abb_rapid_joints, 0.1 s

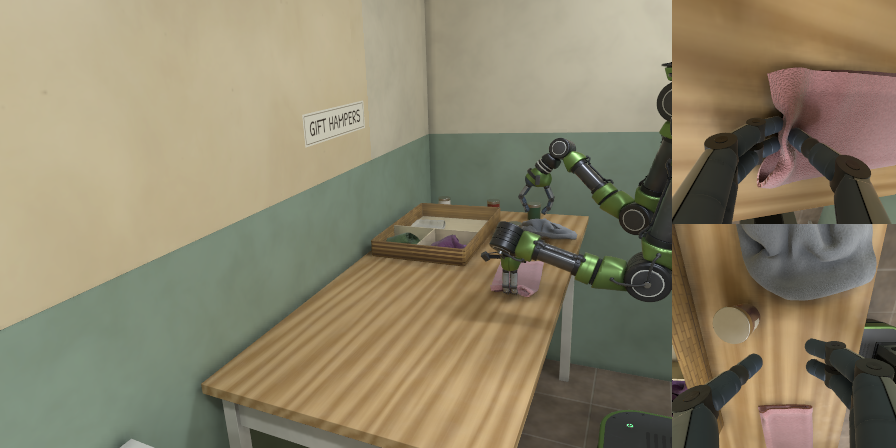R joints 27 9 121 21 -92 157, 504 -389 918, 5 1 -100, -100 -7 -5, 42, tips 0 -30 145, 12 29 147, -12 29 147. L joints -4 5 101 53 -94 107, 499 73 799, 2 -24 -97, 5 -97 24, 4, tips 0 12 146, 12 -9 147, -12 -10 147. Torso joints 568. Base. Camera 215 1605 1500, 47 -83 -29, -88 -47 -8
T_ROB_R: MoveAbsJ [27.1,9.2,121.1,20.9,-91.6,156.8], vmax, fine, tool0;
T_ROB_R: g_MoveTo 42.5;
T_ROB_R: Set_thumb [0.0,-30.3,145.2];
T_ROB_R: Set_index [11.5,29.1,146.8];
T_ROB_R: Set_middle [-11.5,29.4,146.9];
T_ROB_L: MoveAbsJ [-3.7,5.4,101.0,53.4,-94.4,106.8], vmax, fine, tool0;
T_ROB_L: g_MoveTo 4.4;
T_ROB_L: Set_thumb [0.0,12.2,146.3];
T_ROB_L: Set_index [11.5,-8.9,147.4];
T_ROB_L: Set_middle [-11.5,-9.6,147.1];
Set_torso [567.7];
Set_base [0.0,0.0,0.0];

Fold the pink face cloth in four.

T_ROB_R: g_MoveTo 42.0;
T_ROB_R: Set_thumb [0.0,-30.5,145.2];
T_ROB_R: Set_index [11.5,28.3,146.0];
T_ROB_R: Set_middle [-11.5,29.3,146.4];
T_ROB_L: MoveAbsJ [-3.1,5.2,100.4,55.2,-93.9,105.9], vmax, fine, tool0;
T_ROB_L: g_MoveTo 0.0;
T_ROB_L: Set_thumb [0.0,11.0,145.3];
T_ROB_L: Set_index [11.5,-1.9,146.3];
T_ROB_L: Set_middle [-11.5,-3.6,146.1];
